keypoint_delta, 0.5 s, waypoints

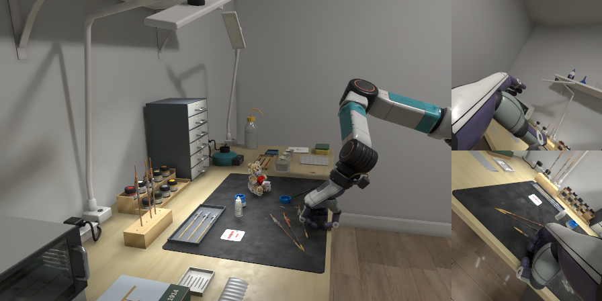R 243 444 826, 7 99 -7, -99 8 13, 3, tips 17 32 104, 18 63 104, 6 36 87, -9 31 78, -18 32 70. L 465 87 600, -84 11 54, 53 41 74, 93, tips 15 10 122, 21 -103 119, 4 -105 123, -13 -106 119, -28 -101 98. Camera 440, -1 25 97, 100 3 0

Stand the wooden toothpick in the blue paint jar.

R499487517507500505498501501t501499500i499507504m500500500r500500499l500500501 L499501499
